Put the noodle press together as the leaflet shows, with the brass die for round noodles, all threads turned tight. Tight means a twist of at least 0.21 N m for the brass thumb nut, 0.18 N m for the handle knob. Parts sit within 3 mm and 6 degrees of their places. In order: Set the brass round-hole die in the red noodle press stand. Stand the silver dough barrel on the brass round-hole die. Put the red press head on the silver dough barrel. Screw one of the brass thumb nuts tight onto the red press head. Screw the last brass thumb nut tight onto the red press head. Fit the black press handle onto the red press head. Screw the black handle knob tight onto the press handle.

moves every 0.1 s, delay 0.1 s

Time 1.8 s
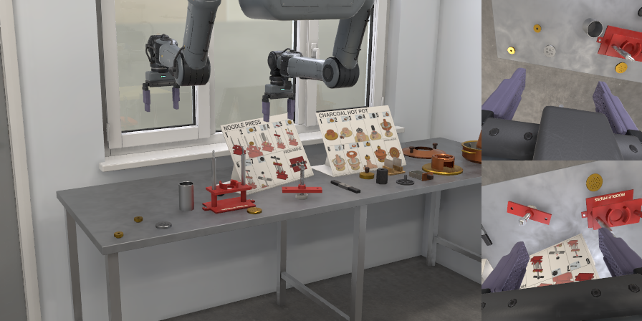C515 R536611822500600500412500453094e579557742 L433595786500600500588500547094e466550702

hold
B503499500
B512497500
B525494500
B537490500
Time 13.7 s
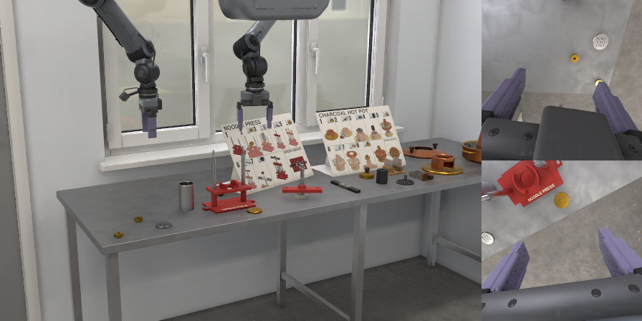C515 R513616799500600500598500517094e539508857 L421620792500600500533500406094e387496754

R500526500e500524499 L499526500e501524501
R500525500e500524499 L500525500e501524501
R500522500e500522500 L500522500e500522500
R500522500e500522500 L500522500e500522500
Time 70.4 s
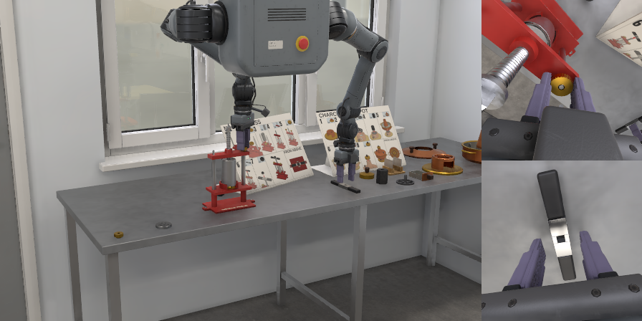C515 R609685873501600500586499550047e626546849 L503639824500600500565500576029e447523810

L500500500500537500508
L500500500500517500500
L500500500500506500500
hold
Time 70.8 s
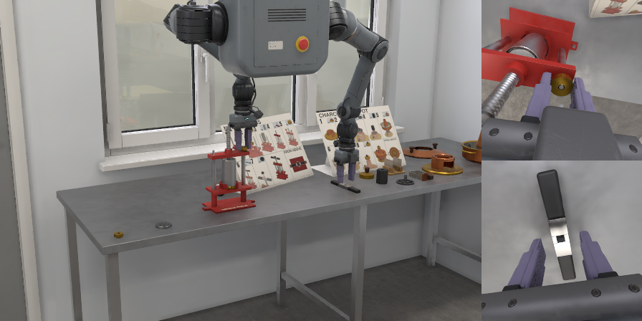C515 R609685873501600500586499550047e626546849 L503639824500600500588500548037e449520811

hold
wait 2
L500500500500476500500
L500500500500451500500
L500500499500443500500
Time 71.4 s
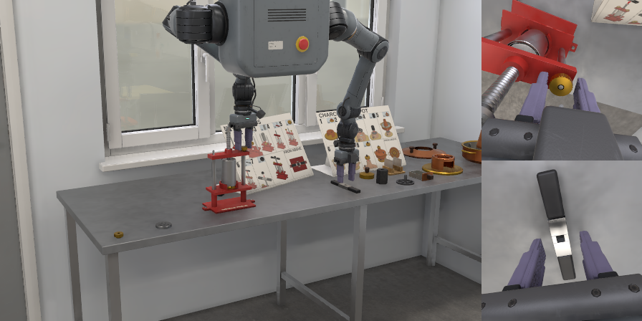C515 R609685873501600500586499550047e626546849 L503639824500600500565500576037e446524810

L500500500500443500500
L500501500500442500500
L500501500500442500500
L501500500500443500500
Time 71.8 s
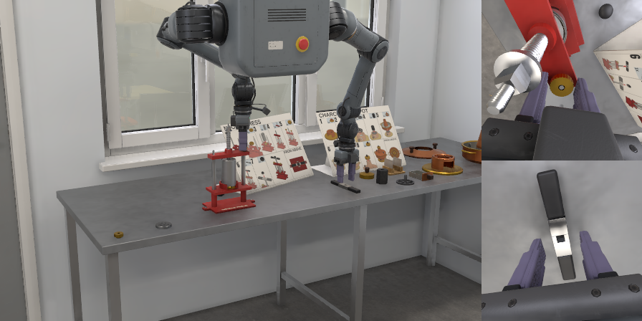C515 R609685873501600500586499550047e626546849 L503639824500600500484500599037e441533808

L500500500500443500500
L500500500500442500500
L500500500500442500500e497512496
L500500500500442500500e500504499
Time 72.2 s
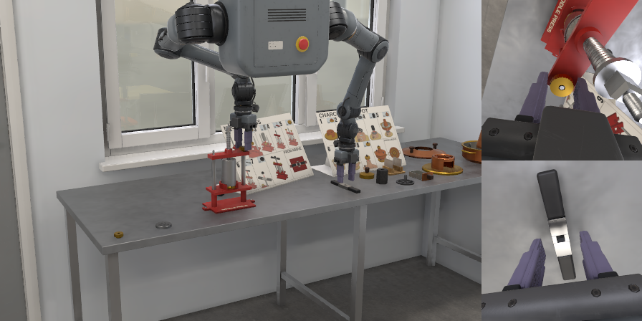C515 R609685873501600500586499550047e626546849 L503639824500600500414500551037e439540806

L500500500499443500500e502499501
L500500500499443500500e500500500
L500500500500442500500e501497501
L500500500500442500500
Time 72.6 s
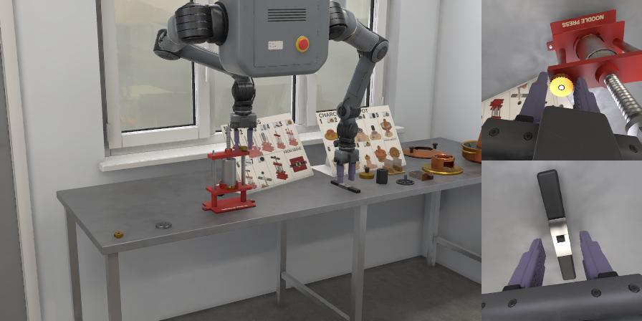C515 R609685873501600500586499550047e626546849 L503639824500600500406500467037e439540806

L500500500500443500500e500500500
L500501499500443500500e500500500
L500500500500442500500e501498501
L500500500499442500500e502499501
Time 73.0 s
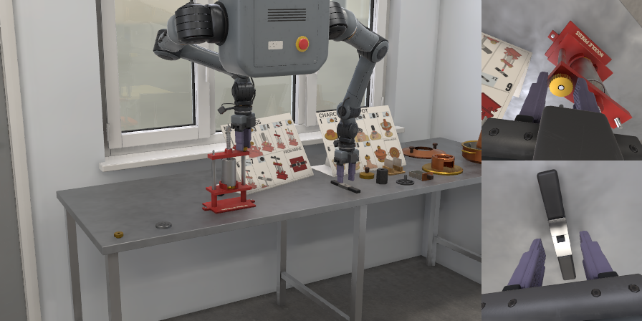C515 R609685873501600500586499550047e626546849 L503639824500600500464500407037e439540806

L500499501499442500500e501500500
L501500500500442500500e499502499
L500501499500443500500e499503499
L500500499500443500500e500497501
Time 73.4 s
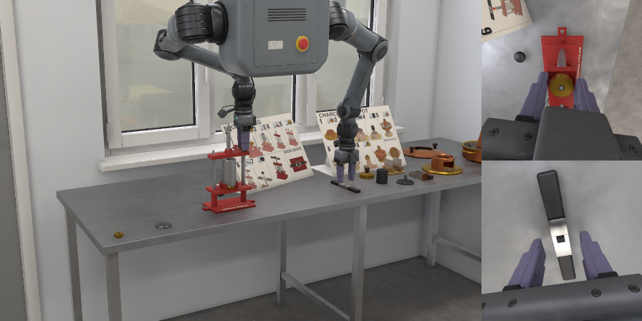C515 R609685873501600500586499550047e625546849 L503639824500600500549500413037e439541805

L500499501500446500480e499499500
L500500501500463500500
L500501500499483500500
L500500500500495500500
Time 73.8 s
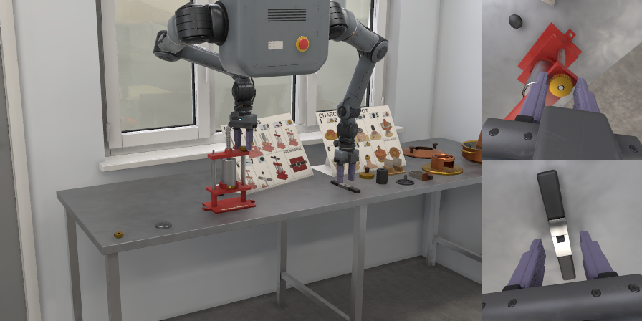C515 R609685873501600500586499550047e626546849 L503639824500600500588500452030e439542805

hold
hold
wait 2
L501499500500524500500
L501499500500549500500e505483506
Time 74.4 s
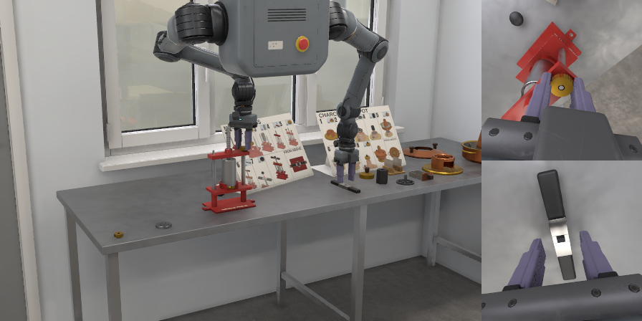C515 R609685873501600500586499550047e626546849 L503639824500600500586500449029e439541805

L501499500500558500500
L501499500500559500500e508478507
L501499500500559500500
L501499500500559500500
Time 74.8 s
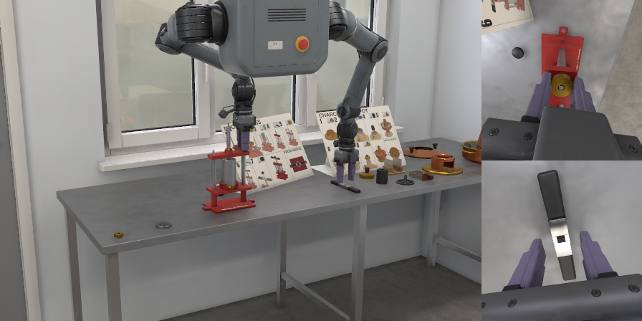C515 R609685873501600500586499550047e625546849 L503639824500600500516500401029e442532808

L501499500500559500500e509479505
L501499500500559500500
L501499500500559500500e505490502
L501499500500559500500e500499500
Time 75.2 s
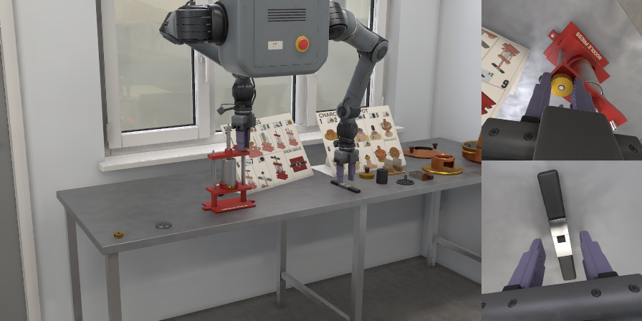C515 R609685873501600500586499550047e626546849 L503639824500600500433500426029e446525810

L501499500500558500500e497501499
L501499499500558500500e500499500
L501499499500559499500e497502499
L501499499500559499500e497502499
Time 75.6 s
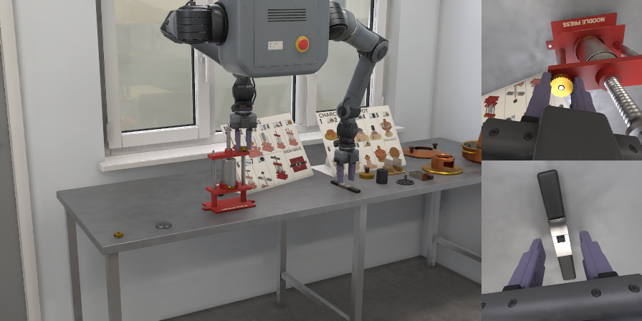C515 R609685873501600500586499550047e626546849 L503639824500600500400500505029e445525810

L501499499500559500500e500497500
L500499500500559500500e500499500
L500499500500559500500e497500499
L500499500500559500500e500499500
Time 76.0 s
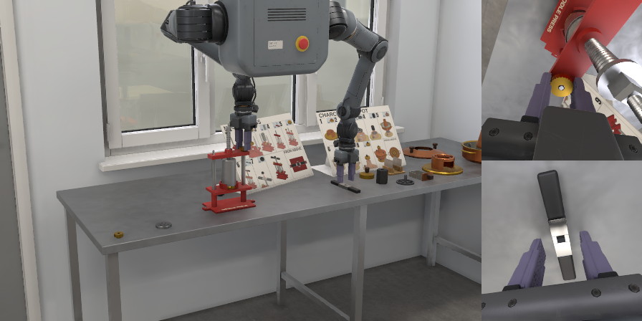C515 R609685873501600500586499550047e625546849 L503639824500600500441500581030e445525810

L501499500500559500500e500501500
L500499499500555500500e499499500
L500500500500535499500
L500500500500513500500
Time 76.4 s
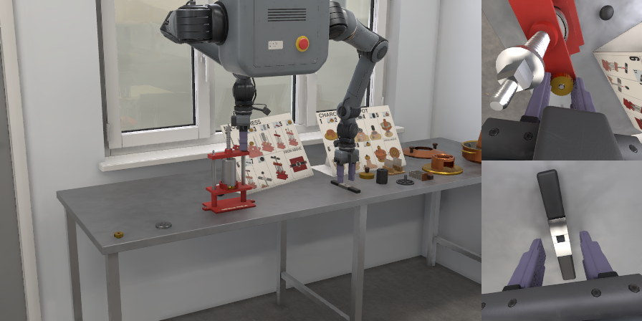C515 R610685873501600500586499550047e626546849 L503639824500600500518500598029e445525810

hold
hold
L499500500500501500513
hold
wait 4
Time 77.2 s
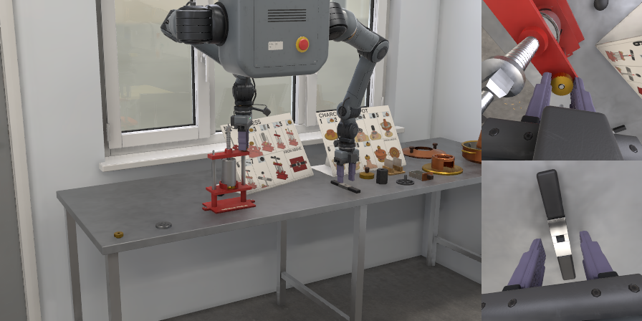C515 R610685873501600500586499550047e626546849 L504639824500600500522500597029e446525810

hold
hold
hold
hold
L500492498
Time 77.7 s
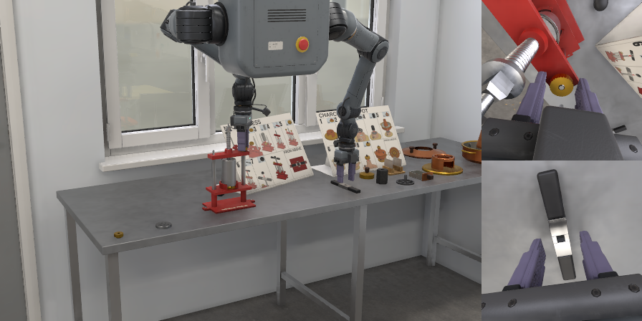C515 R609685873501600500586499550047e626546849 L503639824500600500523500597042e446524810

L500479495
L498475484
L495482466
L494493453
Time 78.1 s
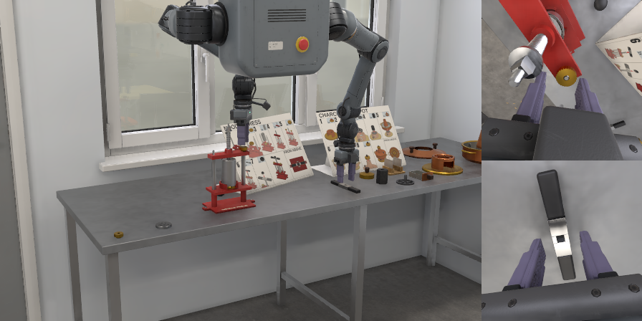C515 R609685873501600500586499550047e626546849 L503631819500600500523500597042e441519809

L493503448
L493510449500498500512
L492514450500494500500
L488516450499489500500
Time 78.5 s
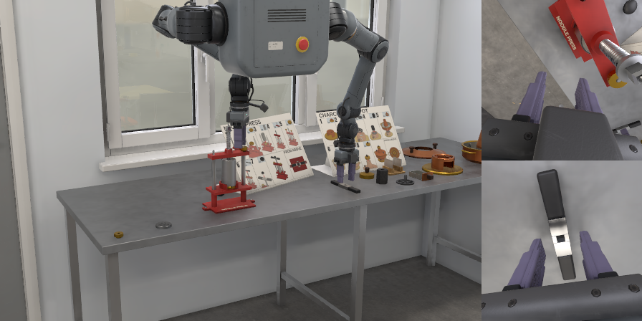C515 R609685873501600500586499550047e626546849 L500632796500600500521499598042e438524808

L484517452499483500500
L479517456500479500500
L474518460500477500500e471534481
L468519464500475500500e452545464
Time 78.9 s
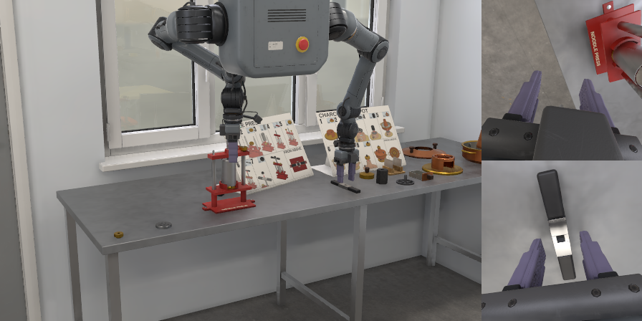C515 R610685873501600500586499550047e626546849 L492640776501600500494500600054e430536803

L463520467500473500500e438547445
L459519471500471500500e436533434
L455519477500470500500e440511432
L453519482500470500500e446496431
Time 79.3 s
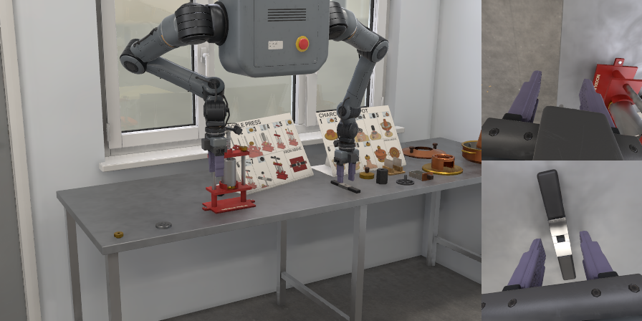C515 R609685873501600500586499550047e625546849 L475648762501600500453500588054e404550777

L452518484500469500500
L453518485500469500500e462489421
L454518485500468500500e472493411
L453518485500468500500e483494410
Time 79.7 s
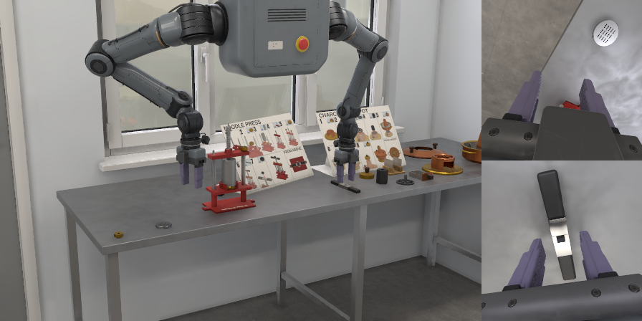C515 R609685873501600500586499550047e625546849 L455657755500600500418500557054e387546742

L452518484500469500500e492492419
L451518484501470500500e499489438
L452518485501470500500e501488458
L452517486500471500500
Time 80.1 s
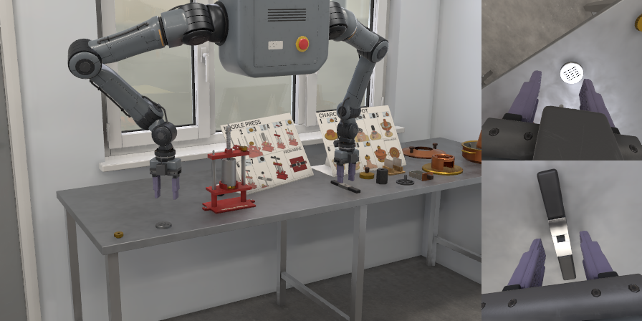C515 R610685873501600500586499550047e625546849 L434665748500600500401500513054e385542715

L453517486500473500500
L454518484500474500500
L454520484500476500500
L456521486500479500500
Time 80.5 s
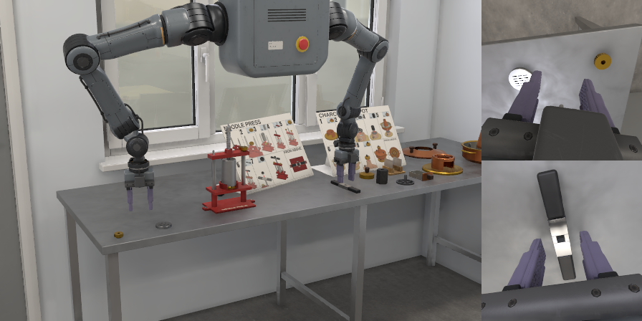C515 R609685873501600500586499550047e626546849 L413673741500600500404500472054e386539707

L461522488500482500500
L473521492500487500500
L489520496500493501500
L499515500500497501500
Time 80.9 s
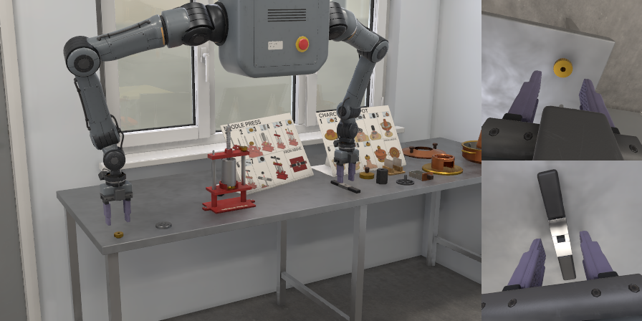C515 R609685873501600500586499550047e626546849 L398682737501600500413500450054e387543710

L501507500
hold
hold
hold
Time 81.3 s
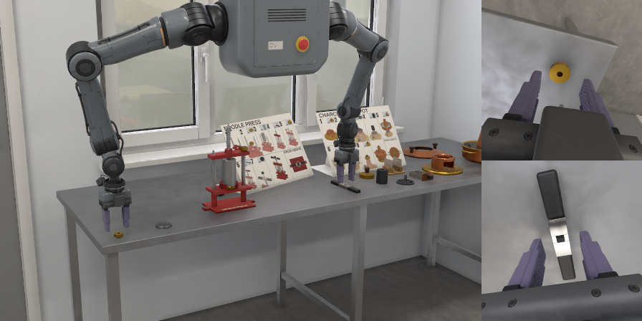C515 R609685873501600500586499550047e626546849 L398685737500600500414500449054e387545711

L504507499
L506513498
L505513498
L501510500501500500500e501507508
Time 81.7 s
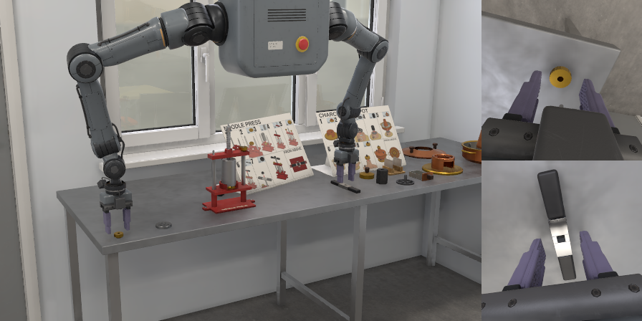C515 R610685873501600500586499550047e626546849 L400689736500600500414500449054e387548713

L500505500
hold
L500500500
L499500500500500500464
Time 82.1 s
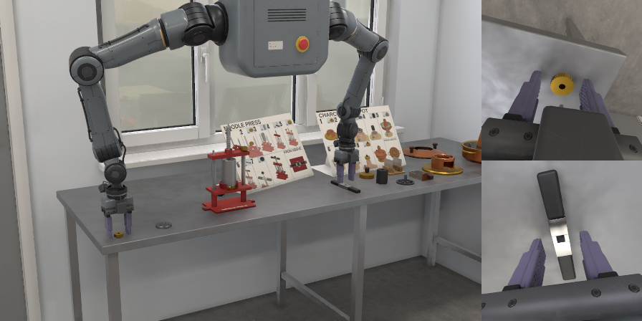C515 R609685873501600500586499550047e626546849 L400691736500600501414500449054e387549714

hold
L500501500
hold
hold
hold
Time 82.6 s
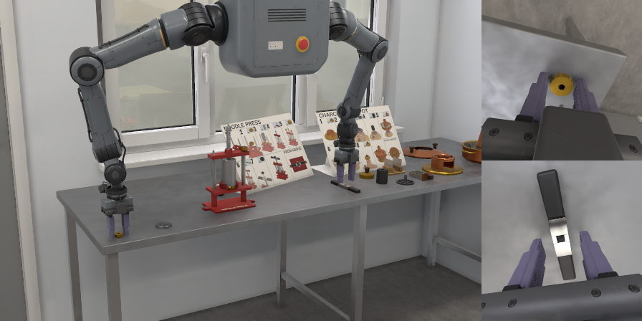C515 R609685873501600500586499550047e626546849 L400691736500600501414500449030e388549714

hold
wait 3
L503487503500497500500
L507474507500493500500
L515468516500486500500
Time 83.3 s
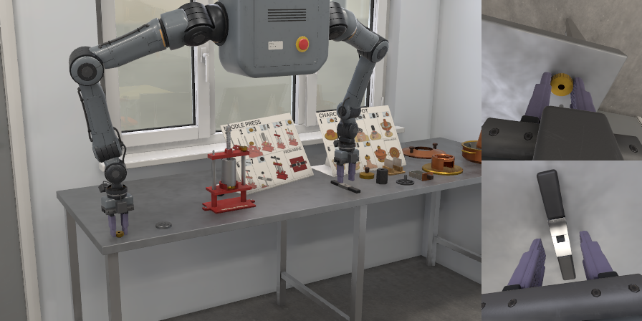C515 R610685873501600500586499550047e626546849 L401687737500600501416500446029e387545711

L525468525499479500500
L531471531499475499500
L531473532500473500500
L532474531500470500500
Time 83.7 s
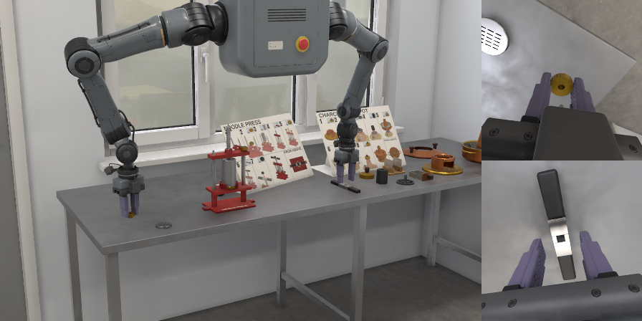C515 R610685873501600500586499550047e626546849 L412673748500600500437500422029e386542711

L532474531500468500500
L532475533500467500500e498506524
L532475533500465499500e500508530
L532475532500464499500e501509532
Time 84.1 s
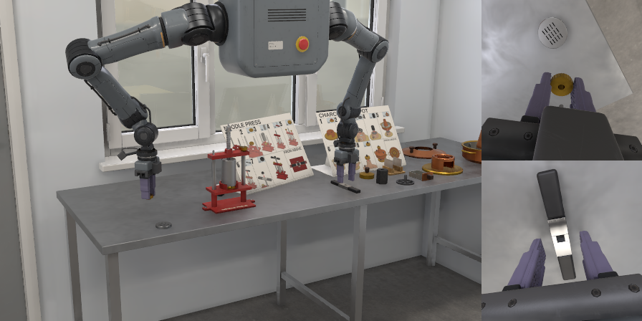C515 R609685873501600500586499550047e625546849 L426662762500600500481500402029e385545721

L533475531499464500500
L533475532499464500500
L533475532500463500500
L532476532500463500500
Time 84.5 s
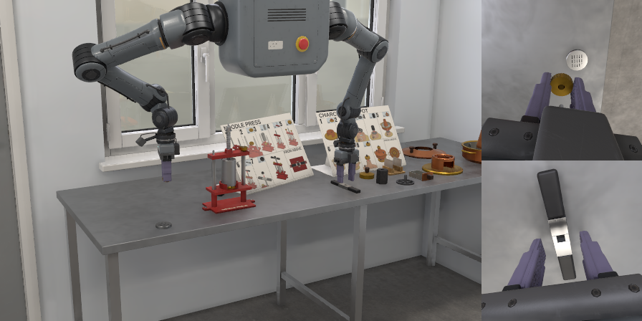C515 R610685873501600500586499550047e625546849 L440651776500600500534500406029e387550737

L532475532500464499500e512502551
L533475532500465499500e513489560
L532475532499466500500e516479564
L532475532499468500500e521473563
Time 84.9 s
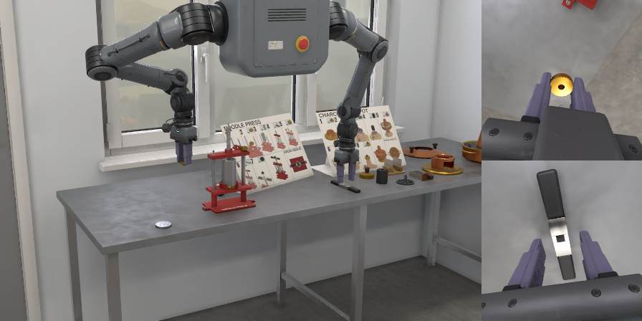C515 R609685873501600500586499550047e625546849 L455640790500600500577500436029e393547762

L532475532500470500500e524468558
L533476532500472500500e528465554
L532478531500474499500e531463547
L527484526500480499500e527469535
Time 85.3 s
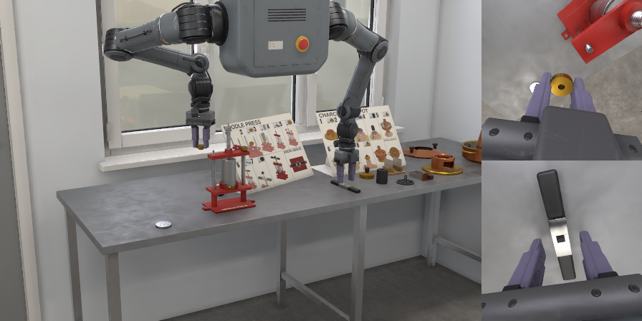C515 R609685873501600500586499550047e625546849 L469629805500600500597500475029e406532786

L520492519500486500500e521487522
L511503511500492500500e511501510
L503510504500496499500
L499508500
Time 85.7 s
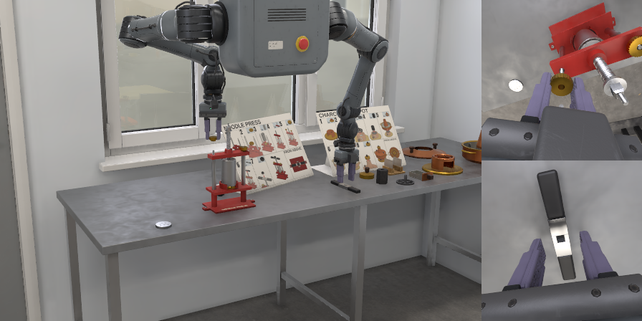C515 R610685873501600500586499550047e625546849 L476628812500600500600500494029e412530792

L499503499500500500500
hold
hold
L500505496
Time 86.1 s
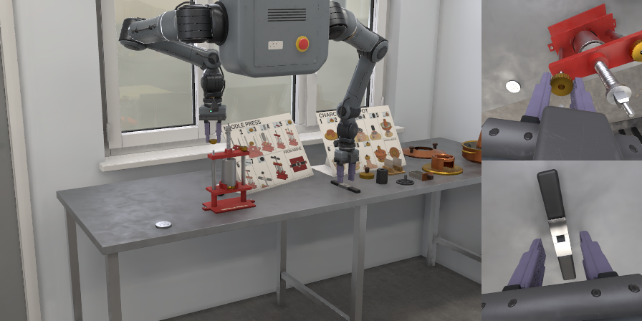C515 R610685873501600500586499550047e625546849 L476629812500600500600500494029e412530792

L500510492
L501511493
L501509497
L500505500
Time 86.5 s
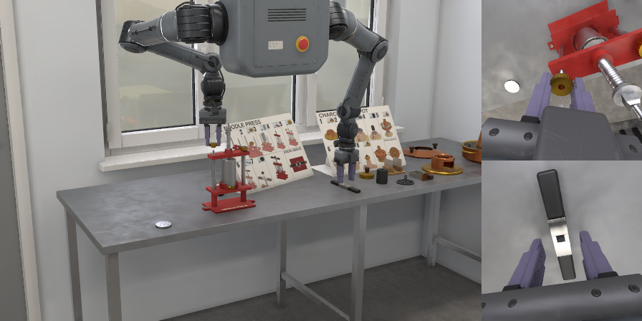C515 R609685873501600500586499550047e625546849 L476633809500600500600500494029e412534791

hold
hold
hold
L500500499501500501500
L499501499
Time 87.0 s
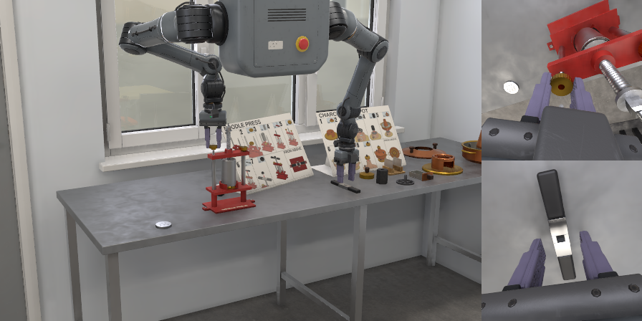C515 R609685873501600500586499550047e625546849 L476634809500600500600500494029e412534792

L500502500
L500502501
L500503500
L500503500
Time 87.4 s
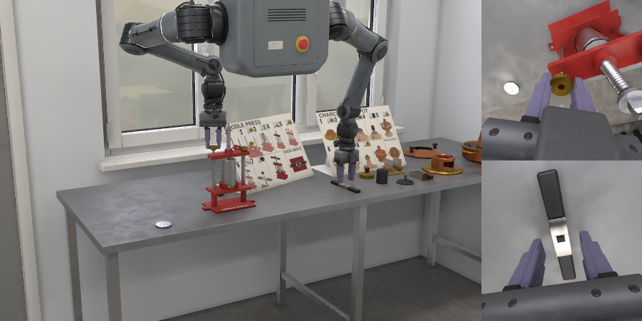C515 R609685873501600500586499550047e625546849 L476635809499600501600501494029e412535792

L500504500
L500505500
L500505500
L500505500
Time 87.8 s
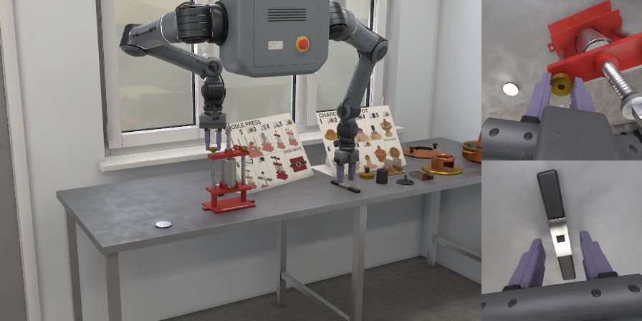C515 R610685873501600500586499550047e625546849 L476637809500600501600501494029e412536791

hold
hold
L500502499
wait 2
L500502499500525500500e502494503
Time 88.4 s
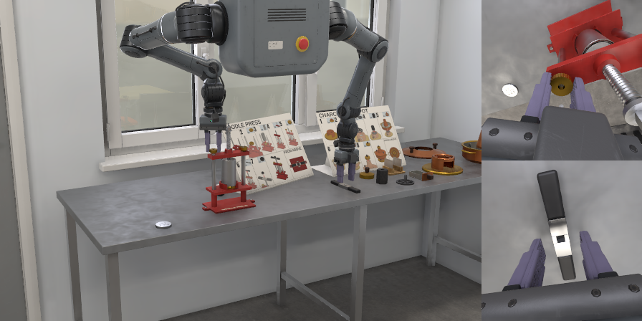C515 R609685873501600500586499550047e625546849 L476637809500600501600500494029e412536791

L500503499499550500500
L500503499499558501500e505486508
L500503499500559501500
L500503499500560501500e506485508
